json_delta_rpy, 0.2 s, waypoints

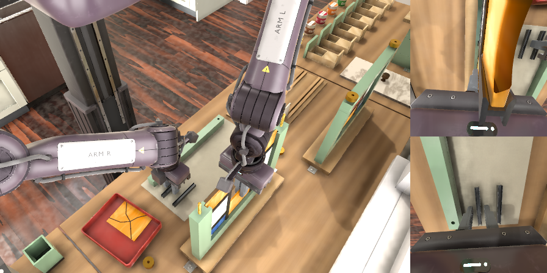R 264 -57 17, 0 0 -100, 100 2 0, 24. L 445 10 118, 0 0 -100, -100 0 0, 3. Base. Camera 615 -325 766, -41 48 -77, 76 65 0

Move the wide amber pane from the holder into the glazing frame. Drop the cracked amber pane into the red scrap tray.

{"right": {"position": {"x": 0.5, "y": -0.1, "z": -0.2}, "rotation": {"roll": 0.0, "pitch": -0.1, "yaw": 0.0}, "grip": 0.00}, "left": {"position": {"x": -0.3, "y": -0.4, "z": -0.8}, "rotation": {"roll": -0.1, "pitch": 0.0, "yaw": 0.0}, "grip": 0.25}, "base": {"forward": -0.1, "left": 0.1, "turn_left": 0.0}}
